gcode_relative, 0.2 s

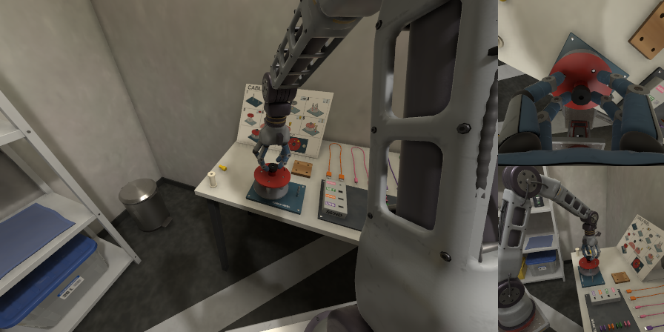R 798 11 127, -1 0 -100, 6 -100 0, 48, tips 18 -32 146, 18 32 146, -18 21 146, -18 -22 148. Base. Head -10 39. Camera 321 175 514, 77 -14 -63, -17 -98 0

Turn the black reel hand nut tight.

G91 G1 X-0.5 Y-4.1 Z-0.3 A0.0 B-0.3 C-13.0 S48.1
M100 (middle) 0.0 -5.7 -0.9
M100 (ring) 0.0 4.6 -2.6
